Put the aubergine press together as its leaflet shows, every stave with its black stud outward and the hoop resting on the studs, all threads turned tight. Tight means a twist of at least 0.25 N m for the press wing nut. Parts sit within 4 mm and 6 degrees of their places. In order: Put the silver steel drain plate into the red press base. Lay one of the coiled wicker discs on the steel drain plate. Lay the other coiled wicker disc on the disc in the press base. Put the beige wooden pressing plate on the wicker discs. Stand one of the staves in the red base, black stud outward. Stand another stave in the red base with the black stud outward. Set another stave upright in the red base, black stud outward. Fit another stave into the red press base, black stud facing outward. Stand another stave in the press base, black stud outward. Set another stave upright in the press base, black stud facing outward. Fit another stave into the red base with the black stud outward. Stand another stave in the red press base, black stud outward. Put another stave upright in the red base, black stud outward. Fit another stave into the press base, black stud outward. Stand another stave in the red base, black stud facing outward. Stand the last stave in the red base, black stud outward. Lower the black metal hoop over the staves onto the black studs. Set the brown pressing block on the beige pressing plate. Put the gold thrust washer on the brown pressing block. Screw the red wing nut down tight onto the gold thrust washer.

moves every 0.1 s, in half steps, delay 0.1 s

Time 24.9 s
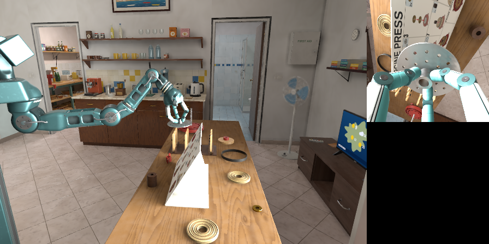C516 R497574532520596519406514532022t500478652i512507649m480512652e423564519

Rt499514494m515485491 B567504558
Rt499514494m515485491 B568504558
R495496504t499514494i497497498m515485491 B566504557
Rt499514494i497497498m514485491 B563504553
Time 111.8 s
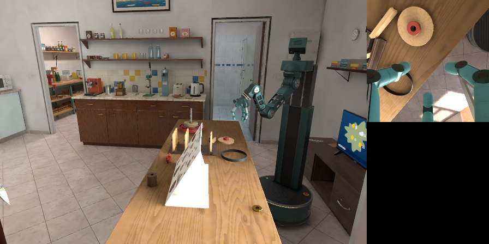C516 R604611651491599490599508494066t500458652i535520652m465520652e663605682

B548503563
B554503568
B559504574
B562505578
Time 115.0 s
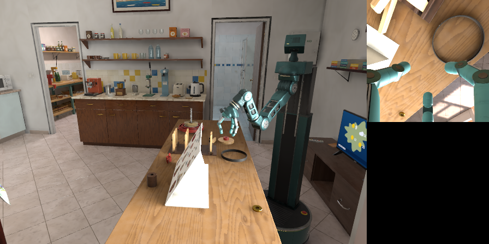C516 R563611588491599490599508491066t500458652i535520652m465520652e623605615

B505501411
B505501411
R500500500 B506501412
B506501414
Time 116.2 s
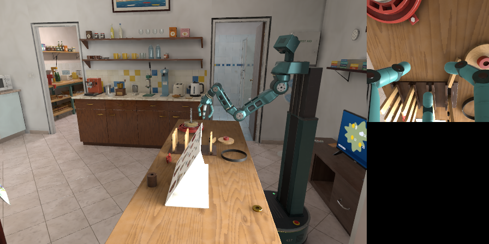C516 R541611684487599498572508431066t500458652i535520652m465520652e604605667

R501498498 B504502453
B504502459
R499500497 B503502466
B502502473
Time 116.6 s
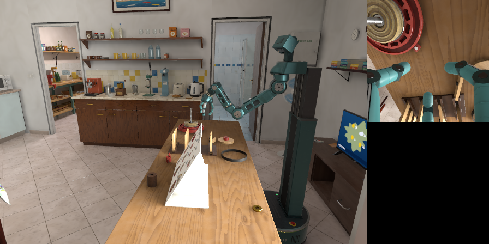C516 R544610704487599500562508422066t500458652i535520652m465520652e605605679

B502502481
B501502488
R499500497
hold
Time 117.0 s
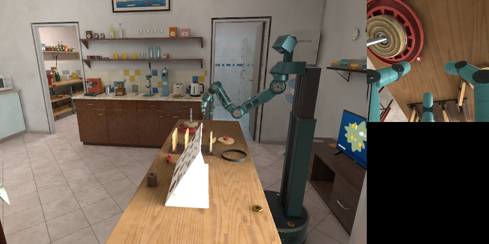C516 R546611712487599501558508419066t500458652i535520652m465520652e605605684

hold
hold
hold
hold
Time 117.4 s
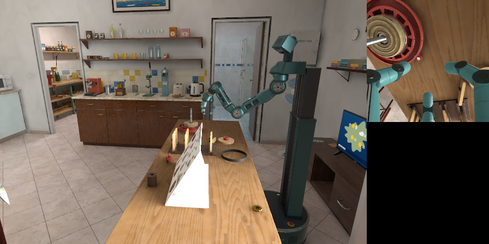C516 R546611711487599501558508419066t500458652i535520652m465520652e605605684

R514514481500498500500 B500500500
R529528457
R544544433499496502500
R553552420499494502500
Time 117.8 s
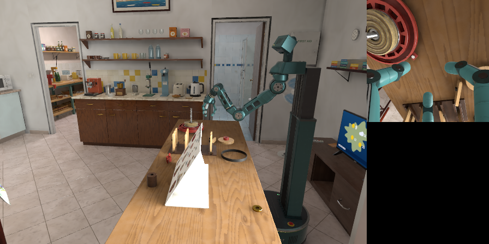C516 R551616703486599500559509420066t500458652i535520652m465520652e610612679

R563558412499494502500
R568560408499494502500
R570562407497492501500
R570560407497492501500
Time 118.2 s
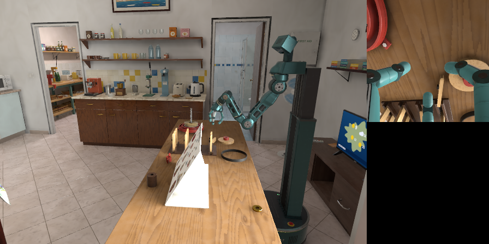C516 R565629684484599499563509423066t500458652i535520652m465520652e626625668

R568556411497492501500
R565552416497492501500
R554544433497492501500
R543532451497494501500
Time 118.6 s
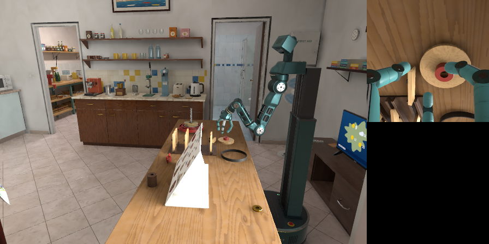C516 R579640666483598497567510427066t500458652i535520652m465520652e644634661

R523516474498496499500
R505506492
hold
hold
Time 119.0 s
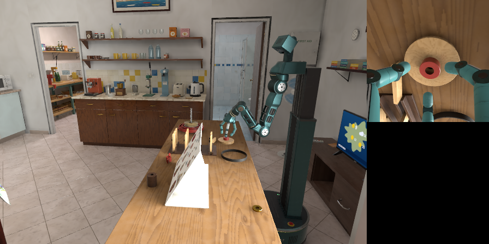C516 R582642663483598496569509428066t500458652i535520652m465520652e648635661

R500512500t500503500i498499500m502499500
R502526501t500505500i496498500m504498500
R502534501t500505500
R499530502t500505500i496498500m504498500
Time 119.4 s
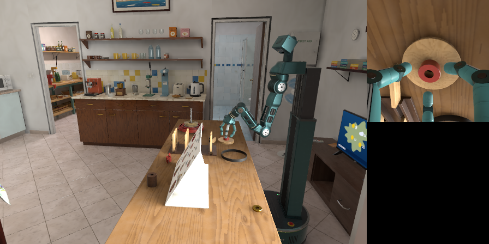C516 R582645663483599496569509428060t500462652i533519652m467519652e650635661

R500518500t500505500i496498500m504498500
R500506500t500505500i496498500m504498500
Rt500505500i496498500m504498500
Rt500505500i496498500m504498500
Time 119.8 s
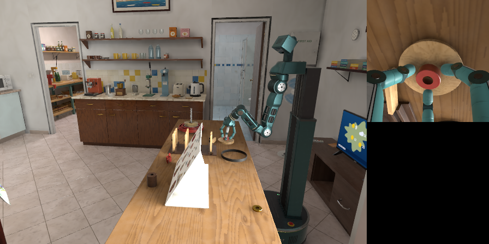C516 R582649663483599496569509428049t500468652i529516652m471517652e653636662

Rt500505500i496498500m504498500
Rt500505500i496498500m504498500
Rt500505500i496498500m504498500
Rt500499500i496498500m504498500
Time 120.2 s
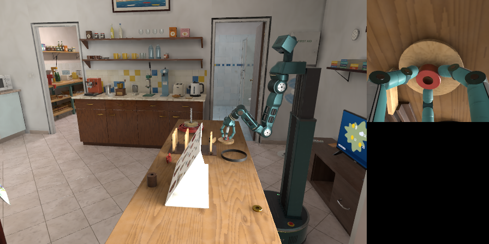C516 R582649663483599496569509428039t500473653i524514652m475514652e653636662

Rt500501500i499499500m501499500
Rt500512495i487493494m513492494
Rt500522490i476486486m524486486
Rt500528485i468482479m532482479
Rt500526486i469482480m531482480
Rt500525487
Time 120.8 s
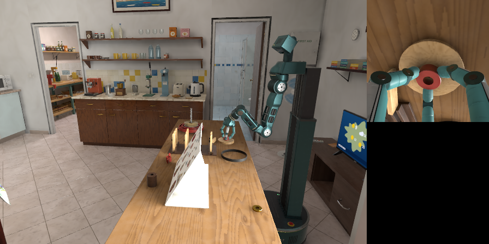C516 R582649663483599496569509428034t500476652i522513651m478513651e653636662

R500494500m530483481
R500472500
R496448502
R474438512499502502500
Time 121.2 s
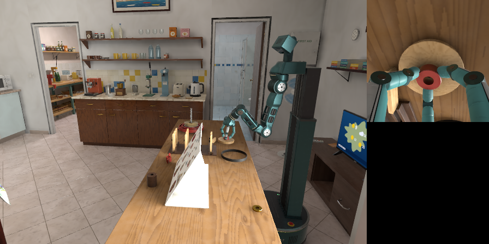C516 R582645663483599496569509428034t500476651i522513651m478513651e649635661

R445438524
R414444536500502500500
R393450546500504500500
R385448555
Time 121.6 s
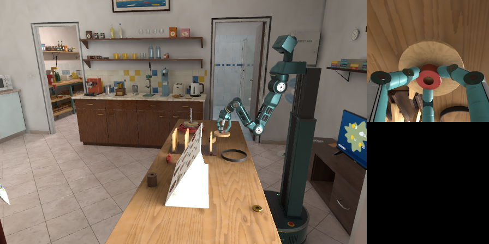C516 R571634667483598496568509427034t500476651i522513651m478513651e635630661

R388442562502504501500
R395436566
R401430570
R407424576502500501500
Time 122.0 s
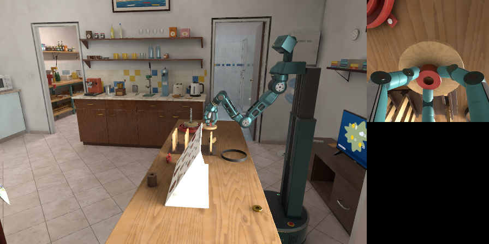C516 R547623680484599497566508425034t500476651i522513651m478513651e613616667

R413420582
R421420587
R431420594
R442422603502500504500
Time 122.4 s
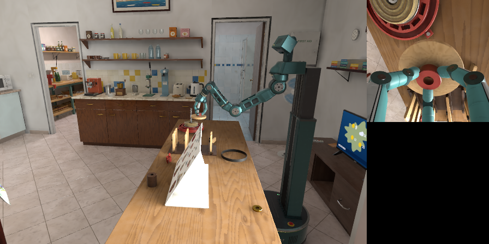C516 R527605700484599497566508425034t500476651i522513651m478513651e595590681

R454428610502502504500
R468454615501504503500
R480482615501506503500
R490506598499506502500
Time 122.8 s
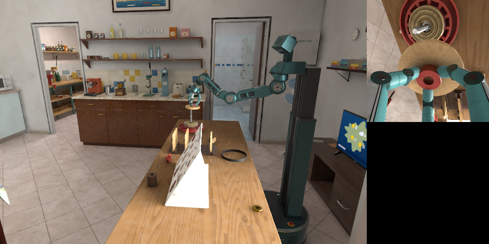C516 R518593721484599498565509424034t500476651i522513651m478513651e591575691

R495516575499506502500
R497514538
R498506511
hold
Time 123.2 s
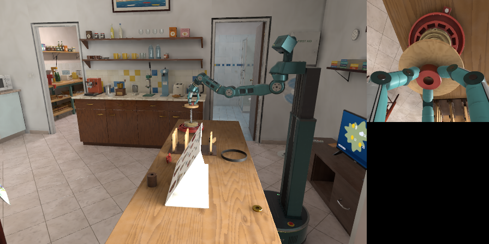C516 R517596737483599497562508422034t500476651i522513651m478513651e593567700

R501498498
R500500500
R500510500501500498500
R498522499500500496500
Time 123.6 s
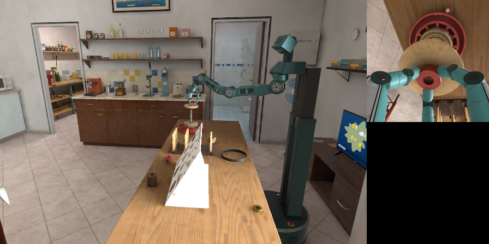C516 R517596737483599498562509422034t500476651i522513651m478513651e593567699

R498530499
R498532499
R501546498
R500560500
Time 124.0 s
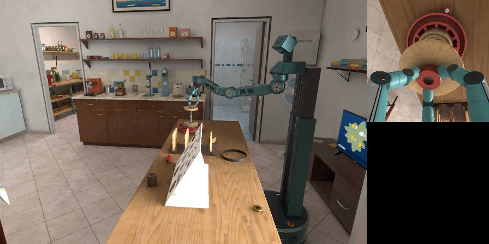C516 R516603737485599498562508422034t500476651i522513651m478513651e593570699

R500572500
R500574500i469481480m530484482
R501574498t500524488i469481480
R501570498i469481480m530484481
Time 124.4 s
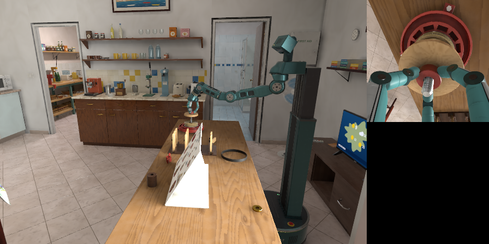C516 R516619737485599498562508422034t500476651i522513651m478513651e595578698

R500556500
R500538500i469481480m530484482
R500518500502500501500i469481480m530484482
Ri469481479m530484481
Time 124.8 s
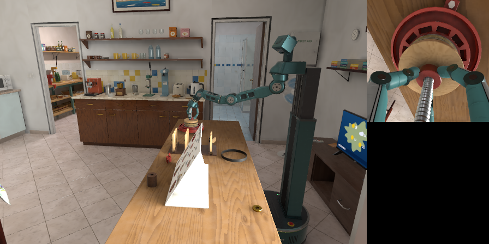C516 R516630737485599498562508422034t500476651i522513651m478513651e596581698

Ri469481479m530484481
Ri469481479m530484481
R500498500t500519491i476485486m524488487
Rt500507498i491495497m509496497
R500496500t500499500i501500500m499500500
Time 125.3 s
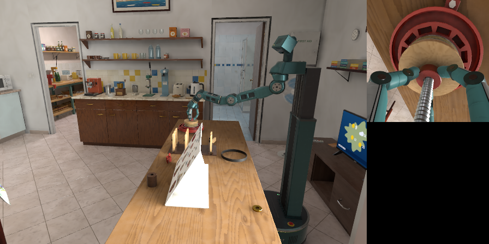C516 R516631737485599498562508422034t500476652i523513652m478513652e596582697

Rt500499500
Rt500499499i501501499m499501499
Rt500498499i501501499m499501499
Rt500494500i504502500m495503500
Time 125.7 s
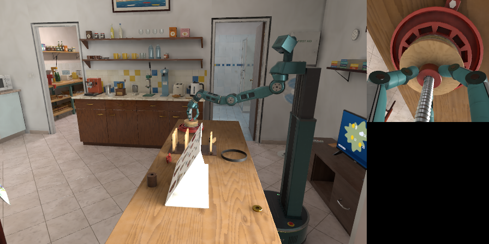C516 R516630737485599499562509422039t500473651i525515652m476514651e596581697

Rt500492501i506504501m494504501
Ri504503501
hold
R501502498
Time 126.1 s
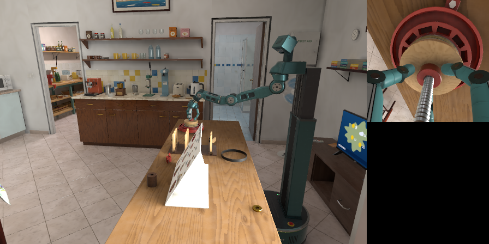C516 R516630737485599499562509422052t500466652i530517652m471517652e596581697

Rt500499500
hold
hold
R502474501t500505500i496498500m504498500
R499450497t500509498i489494497m510494497
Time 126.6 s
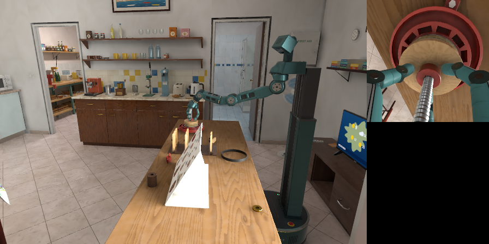C516 R516630737485599499562508422053t500465652i530517652m470517652e596582697

R492444486t500501500i498499500m501499500
R488454471497500501500t500504499i495497499m505497499
R483460459494502501500t500499501i503502501m498501501
R480462452491508504500m499501501
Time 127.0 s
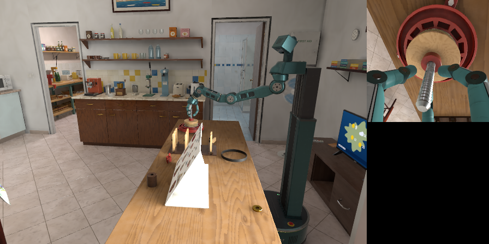C516 R515619733484599497562508422040t500471652i524514652m476514651e594578695

R479462440479522508500i502501501
R479462428466536512500
R482476427455554514500
R488498433445566515500
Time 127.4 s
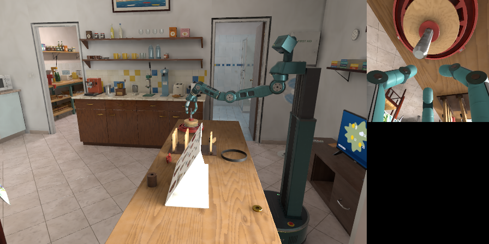C516 R510611719475595484545496411044t500470652i526515652m474515652e592575691

R493518444443574516500
R496530450444578514500
R498538454444580510500
R502540456445582508500
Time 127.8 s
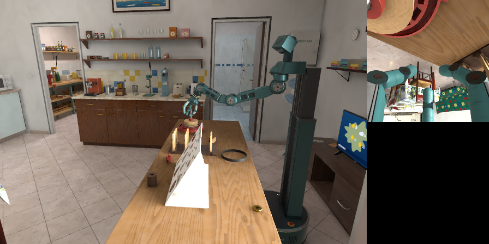C516 R508615706451581468495460408044t500470652i526515652m474515652e595586689

R506542457448582507500
R509544456449582506500
R512542458448582503500
R517540459450582501500
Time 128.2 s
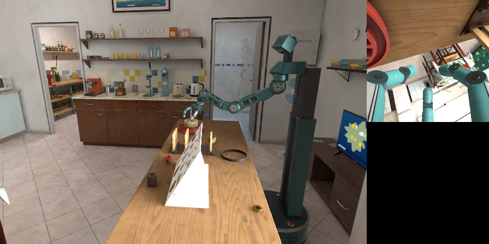C516 R509623697429566476452430447044t500470652i526515652m474515652e601599684

R520538461453582499500
R523536460454580497500
R527530460453580496500
R529528462454580495500
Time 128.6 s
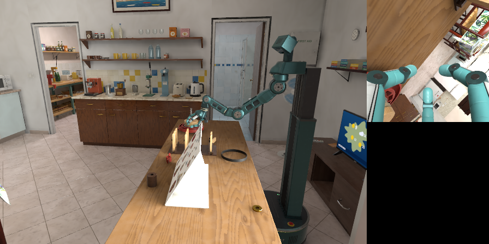C516 R512630690422562497438422500044t500470652i526515652m474515652e606607679

R535524463455578493500
R541518462454576490500
R545512462454578487500
R548510464453578485500
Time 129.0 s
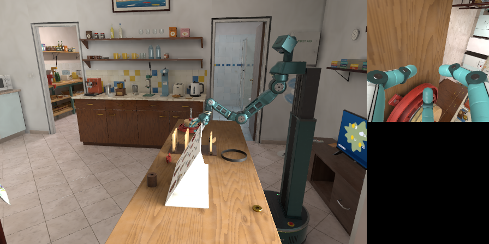C516 R521636681432570521455438564044t500470652i526515652m474515652e611614672

R553508465452578482500
R556504464452578479500
R559502462450578478500
R563502464448578477500
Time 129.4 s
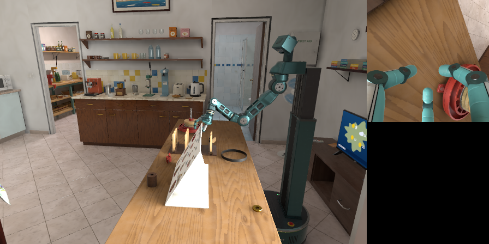C516 R532637674453584526490465593044t500470652i526515652m474515652e613616670

R563504464448580474500
R562508466448578474500
R559512466449574475500
R555518469452570475500
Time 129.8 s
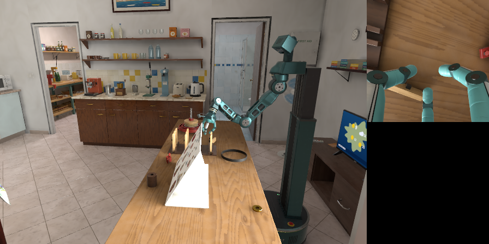C516 R545639666481598510542499591044t500470652i526515652m474515652e618620670

R544518476459558479500
R532516483469544485500
R518510490484524492500
R507502497495508497500
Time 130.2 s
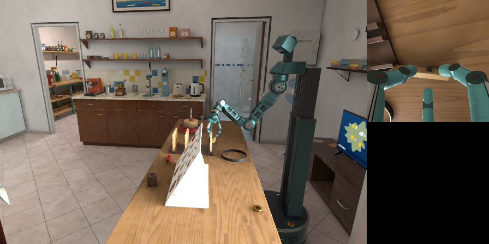C516 R556642659495599484578514560044t500470652i526515652m474515652e627625671

hold
R500500500
R500504500
R500518500
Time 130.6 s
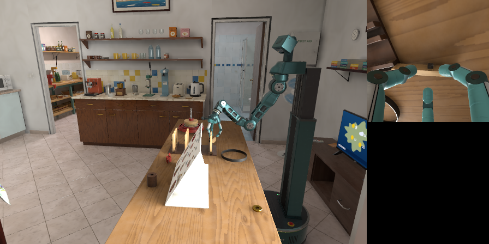C516 R556643659495598483579514559044t500470652i526515652m474515652e627626671

R499534497
R499542497
R500540500
R502526501
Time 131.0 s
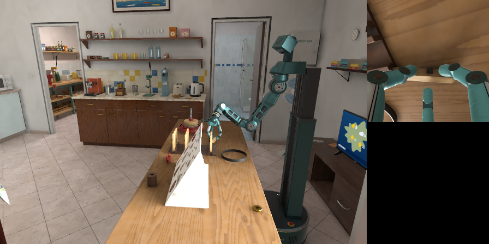C516 R556650659496598483579514559044t500470652i526515652m474515652e630627671

hold
R500500500
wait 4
R499498502
hold
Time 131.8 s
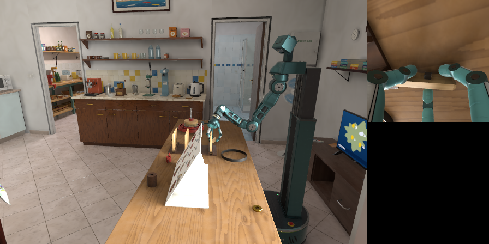C516 R556652659495598483579514559044t500470652i526515652m474515652e631628671

hold
hold
Rt500505500i496497500m504498500
R499502497
Rt500505500i496497500m504498500
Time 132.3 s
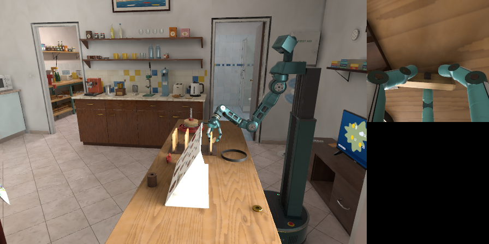C516 R556652659495598483579514559037t500474652i523513653m476514652e631628671

R500502500t500505500i495497500m504498500
Rt500505500m504498500
Rt500505500i495497500m504498500
Rt500505500i495497500m504498500
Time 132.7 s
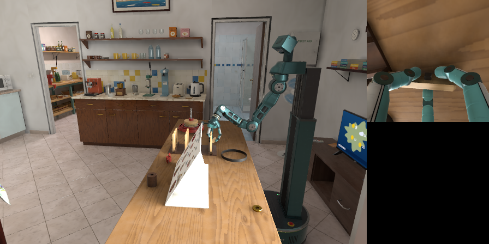C516 R556652659495598483579514559028t500479652i519511653m480512652e631628671

Rt500505500i495497500m504498500
Rt500505500i495497500m504498500
Rt500505500i495497500m504497500
Rt500501500i495497500m501500500
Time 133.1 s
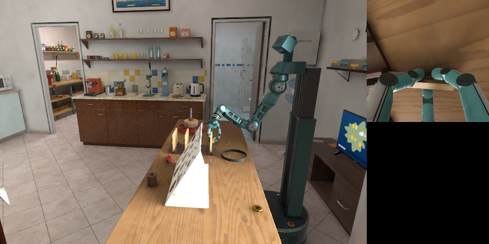C516 R556652659495598483579514559017t500485653i514508653m484509653e631628671

Rt500506497i491495495m508495496
R500496500t500519489i476486483m524486484
R500474500t500530480i465480468m536479470
R500450500t500532478i463478464m538478466
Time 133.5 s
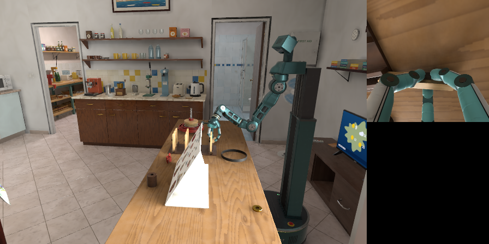C516 R556650659495598483579514560012t500487652i511506652m486508652e630627671

R498434503504494505500t500529480i465480468m535479470
R494430510510486511500t500523486i471483477m529483478
R487434525523470524500t500521487i473484479m528484480
R480444539535454538500
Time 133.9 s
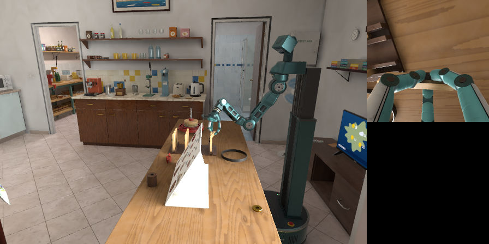C516 R555637661490599488574515566012t500487651i511506652m486508651e625625672

R474458550541442547500t500522487i472484478
R470470555546436550500t500523486i471483476m529483478
R471478557548436551500t500526483i468481472m533481474
R471482557548436551500t500529480i465480467m536479469
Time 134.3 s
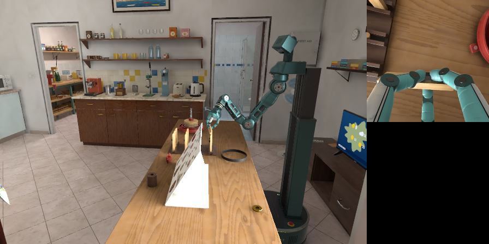C516 R548628674453588509528506596012t500487651i511506652m486508651e626625675

R470484555546440550500t500530479i463479465m537478467
R471488553546442548500
R474488552546444548500
R475488551544446547500
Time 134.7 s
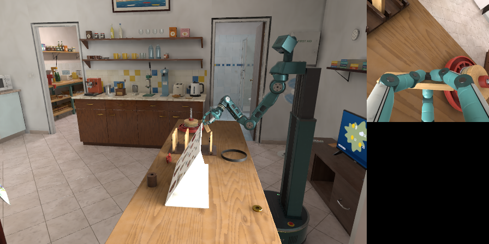C516 R541625685421562506489475596011t500487651i511506652m486508651e631627680

R478488550542448546500
R479486548542450546500
R479486548541450544500
R479490553542452543500
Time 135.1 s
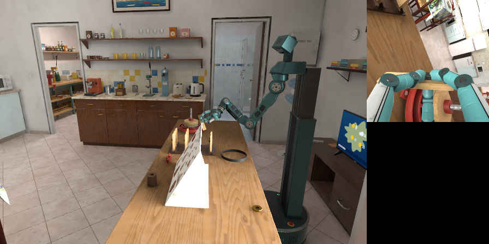C516 R536621695406533488470442575011t500487651i511506652m486508651e633626687

R478492557540454542500
R478496562537458540500
R475504567529468530500
R473512568519480519500
